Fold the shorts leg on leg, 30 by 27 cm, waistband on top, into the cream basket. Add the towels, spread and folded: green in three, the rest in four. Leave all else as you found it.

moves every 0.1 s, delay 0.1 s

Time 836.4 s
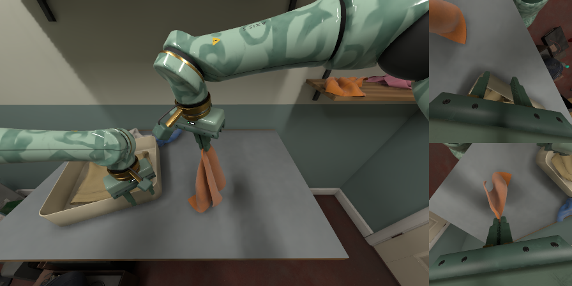C541 R495571324510598519409501541004e558505295 L444612310499600499424499435046e382535279 E500540

hold
hold
hold
hold
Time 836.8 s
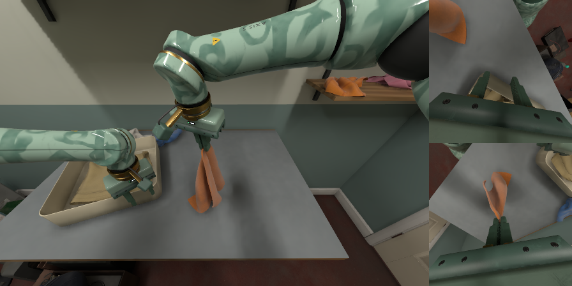C541 R495571324510598519409501541004e558505295 L444612310499600499424499435046e382535279 E500540

hold
hold
hold
hold
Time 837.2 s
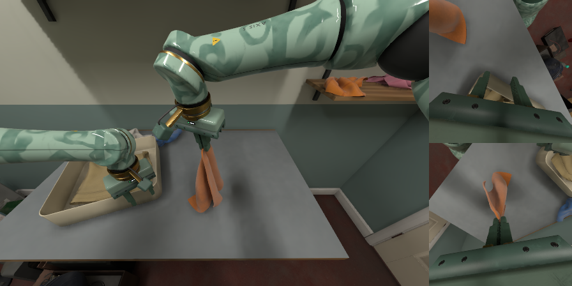C541 R495571324510598519409501541004e558505295 L444612310499600499424499435046e382535279 E500540

hold
hold
hold
hold
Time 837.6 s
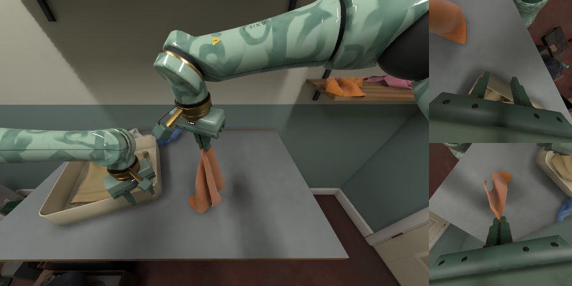C541 R495571324510598519409501541004e558505295 L444612310499600499424499435046e382535279 E500540

hold
hold
hold
hold
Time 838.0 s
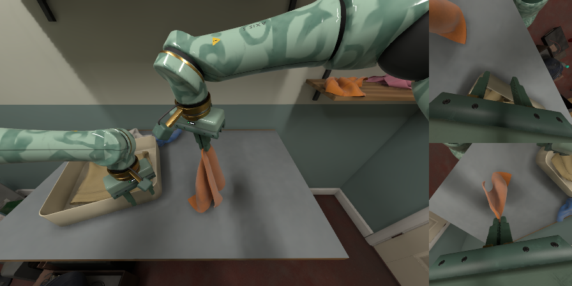C541 R495571324510598519409501541004e558505295 L444612310499600499424499435046e382535279 E500540

hold
hold
hold
hold
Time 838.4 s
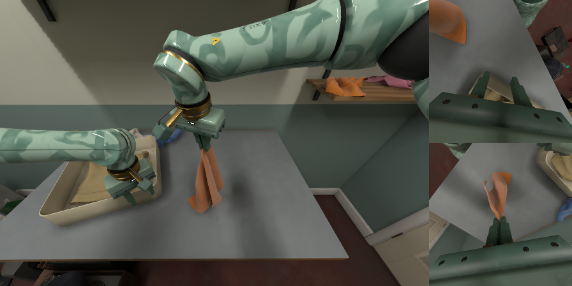C541 R495571324510598519409501541004e558505295 L444612310499600499424499435046e382535279 E500540

hold
hold
hold
hold
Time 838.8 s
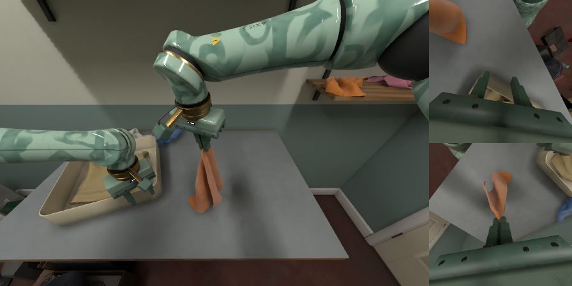C541 R495571324510598519409501541004e558505295 L444612310499600499424499435046e382535279 E500540

hold
hold
hold
hold
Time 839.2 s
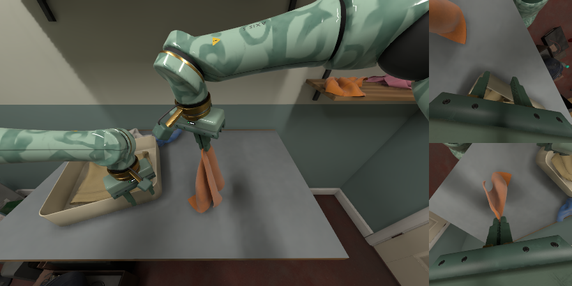C541 R495571324510598519409501541004e558505295 L444612310499600499424499435046e382535279 E500540

hold
hold
hold
R501500500
R505507502500501501500 L501499499
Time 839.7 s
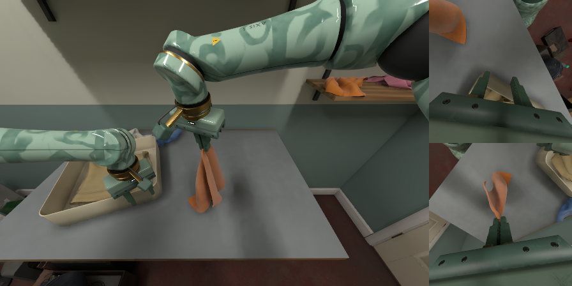C541 R495571324510598519409501541004e558505295 L444612310499600499424499435046e382535279 E500540

R511515505499501501500 L503499499
R517522508497501502500 L505499499501499499500
R520528509497502502500 L506499498501498499500
R522531509497502502500 L507499497
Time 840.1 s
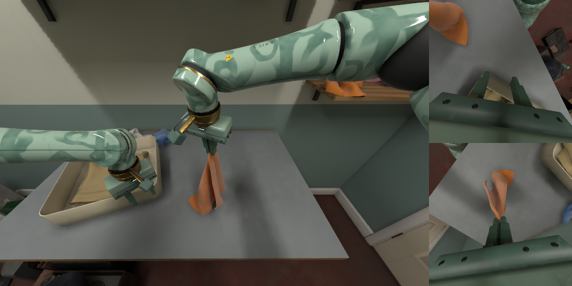C541 R499577326508598517409501542004e562508297 L445612309500600500425500434046e383535279 E500540

R523531508497502502500 L507499497500498500500
R523531507497502502500 L508499497
R523532506498502502500 L509500497500498500500
R523532506498502502500 L509501497500497500500
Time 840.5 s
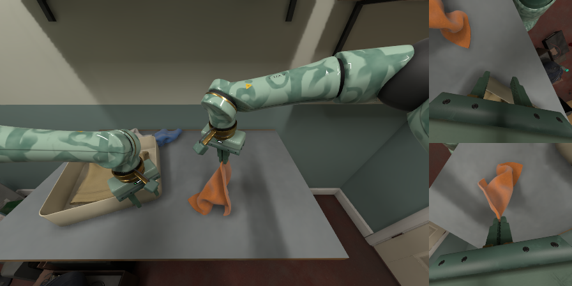C541 R510593330505599511411500545004e571517301 L449611308500600500427500432046e384534281 E500540

R522532506497502502500 L510502497500497500500
R522531505497502501500 L511503496500498500500
R523531505498502501500 L511504496500498500500
R524531505498502502500 L512504496500497500500
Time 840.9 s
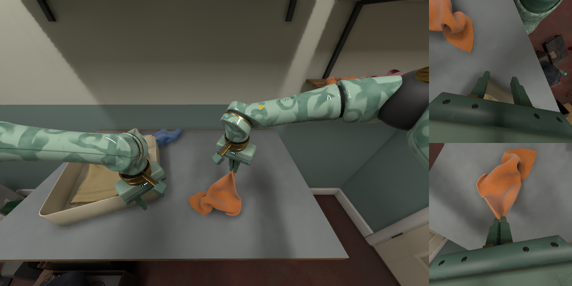C541 R520607333504600507412500547004e579526302 L453613307500600500430500429046e388534284 E500540

R524531505498502502500 L514504496500497500500
R526531504498503501500 L517505496500496499500
R527531503498503501500 L519507496500495499500
R527529502498502501500 L522508495500495500500
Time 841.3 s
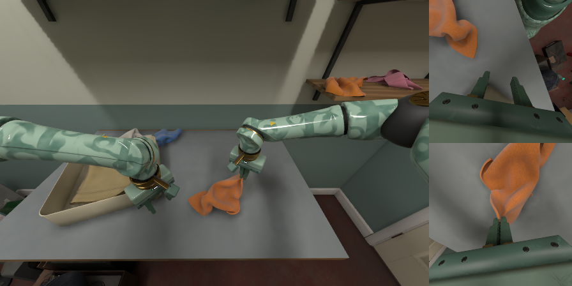C541 R531621335502600503413500550004e587535302 L460615305501600500434501425046e392534288 E500540

R527527501498502501500 L525509495500495500500
R527523500498501501500 L529511495500494500500
R526519499499501501500 L530512495500494500500
R520513499 L525510495500496500500
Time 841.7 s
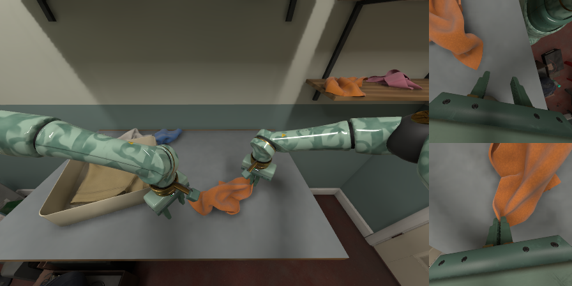C541 R541631335500600500414500551004e594542300 L470619304500600500440500420046e403536296 E500540

R513507499 L518507497500497499500
R505502499 L509504498
hold
R500499499 L500499500
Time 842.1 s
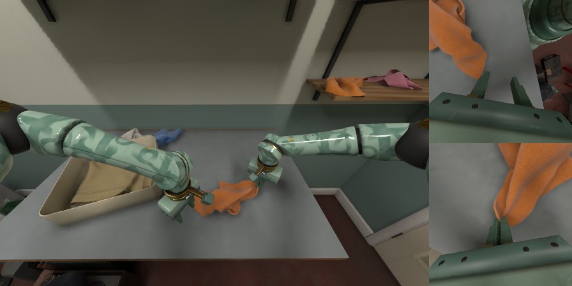C541 R547635335499600500414499552004e598544298 L478623303500600500444500417046e411538300 E500540

hold
R501499501 L501499500
R503499507500502500500 L506499501500503500500
R507498514500504500500 L512500502500506500500
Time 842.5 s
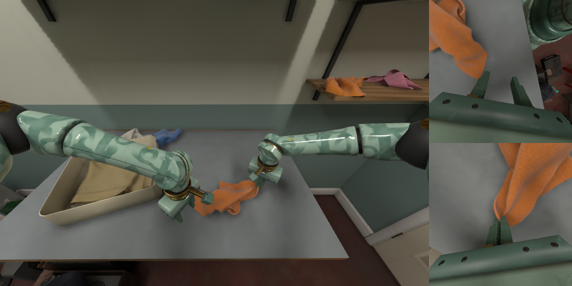C541 R547635335500600500414499552004e598544298 L478622303501600500444500417046e411538300 E500540

R511498522500505500500 L519500504500508501500
R513497529500507500500 L524499505501510501500
R512498532502508499500 L527500506501512500500
R510498533503508497500 L528501507500513500500
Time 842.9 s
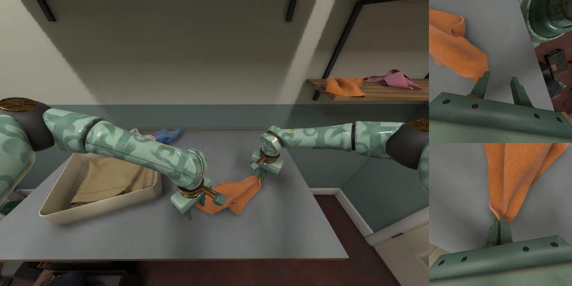C541 R552635346500600500420500559004e596545299 L487622305500600500432500426046e419538303 E500540

R509499533504508496500 L530501508500514500500
R508499533505508496500 L530502508500514499500
R505499526504506497500 L524502506500511499500
R502498517503504498500 L516501504501507499500
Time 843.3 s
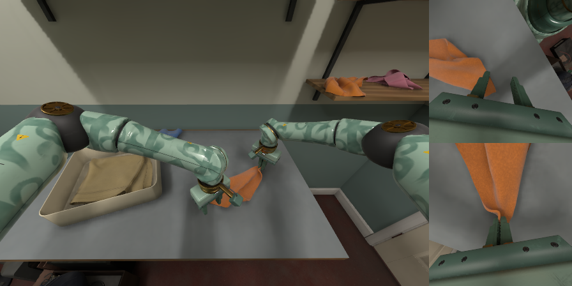C541 R556635360505600504427501568004e588548302 L500623308500600500419500442046e431541305 E500540

R500498508 L507500502501504500500
L502500500
R500500500
hold
